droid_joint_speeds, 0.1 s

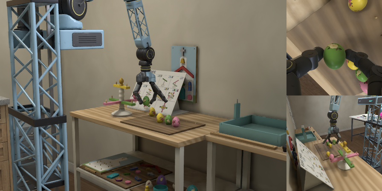R joints -26 63 -6 101 18 16 34, 655 229 127, 2 0 -100, 88 -47 1, 37, tips 0 -31 176, 30 111 168, 0 29 178, -30 112 167. Torso joints 863. Camera -669 -1557 527, 58 80 -16, 81 -59 -1

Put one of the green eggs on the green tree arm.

[-0.32, -0.26, -0.12, 0.00, -0.03, 0.29, 0.14, 0.85, 0.000, 0.000, 0.000, 0.000, 0.006, -0.016, 0.000, 0.010, 0.000, 0.000, 0.013, -0.017, 0.000]
